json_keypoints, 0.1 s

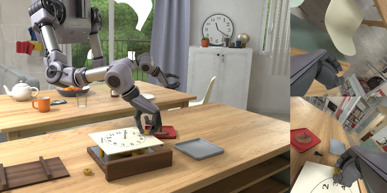R 604 -435 944, -1 0 -100, 90 43 -1, 18, tips 14 29 124, 22 62 126, 5 62 125, -11 40 64, -27 38 58. L 557 308 998, 84 55 4, -3 -2 100, 17, tips 15 -31 124, 22 -62 125, 5 -63 125, -12 -63 121, -32 -64 109. Base. Camera 891 -1374 1301, -29 93 -23, 95 31 2
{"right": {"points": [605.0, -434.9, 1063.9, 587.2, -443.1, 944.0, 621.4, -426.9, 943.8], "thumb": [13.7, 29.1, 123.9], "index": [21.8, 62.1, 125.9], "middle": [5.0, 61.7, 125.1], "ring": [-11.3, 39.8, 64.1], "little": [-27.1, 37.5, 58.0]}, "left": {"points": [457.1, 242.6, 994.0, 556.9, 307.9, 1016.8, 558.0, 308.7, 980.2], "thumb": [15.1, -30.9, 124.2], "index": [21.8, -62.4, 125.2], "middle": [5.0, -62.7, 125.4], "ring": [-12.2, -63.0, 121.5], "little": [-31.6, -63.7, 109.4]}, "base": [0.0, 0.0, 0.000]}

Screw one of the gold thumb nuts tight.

{"right": {"points": [605.3, -435.2, 1063.9, 593.8, -434.6, 944.0, 616.0, -435.0, 943.9], "thumb": [16.9, 51.8, 116.7], "index": [20.8, 47.2, 120.7], "middle": [5.0, 51.2, 120.0], "ring": [-11.3, 39.7, 61.2], "little": [-27.0, 37.5, 55.6]}, "left": {"points": [457.3, 242.3, 994.1, 557.0, 307.6, 1016.7, 558.2, 308.3, 980.3], "thumb": [15.1, -30.6, 124.3], "index": [21.4, -62.4, 125.2], "middle": [5.0, -63.5, 125.1], "ring": [-11.9, -62.9, 121.5], "little": [-31.9, -63.1, 108.9]}}
